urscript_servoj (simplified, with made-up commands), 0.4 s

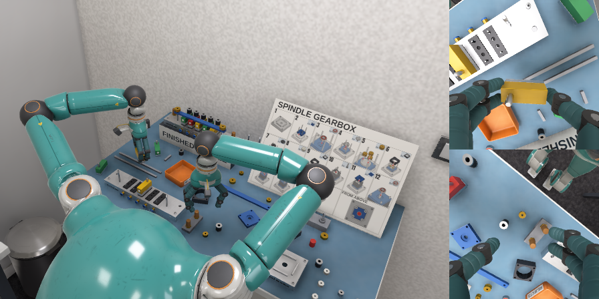R joints 137 48 -73 120 117 -89 -28, 334 -9 135, 0 0 -100, -65 76 -1, 64, tips 0 -41 145, 12 40 147, -12 40 146. L joints 129 100 -86 116 -70 93 103, 431 338 111, 1 0 -100, 51 86 0, 51, tips 0 34 145, 12 -34 147, -12 -34 147. Torso joints 376. Base. Camera -378 -455 1014, 69 38 -62, 53 -85 7
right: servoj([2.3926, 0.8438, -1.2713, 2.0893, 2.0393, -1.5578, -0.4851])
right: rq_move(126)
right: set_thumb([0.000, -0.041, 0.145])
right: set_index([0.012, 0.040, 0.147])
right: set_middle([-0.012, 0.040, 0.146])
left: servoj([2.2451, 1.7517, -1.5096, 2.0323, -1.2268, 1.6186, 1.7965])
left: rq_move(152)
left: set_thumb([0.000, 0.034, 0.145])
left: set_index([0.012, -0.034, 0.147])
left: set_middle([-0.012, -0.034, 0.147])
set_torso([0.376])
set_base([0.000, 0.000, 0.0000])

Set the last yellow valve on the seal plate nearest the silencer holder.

right: rq_move(125)
left: servoj([2.2783, 1.6706, -1.5355, 2.0289, -1.2155, 1.5967, 1.2095])
left: rq_move(181)
left: set_thumb([0.000, 0.024, 0.144])
left: set_index([0.012, -0.025, 0.146])
left: set_middle([-0.012, -0.026, 0.145])
set_base([0.000, 0.000, -0.0005])
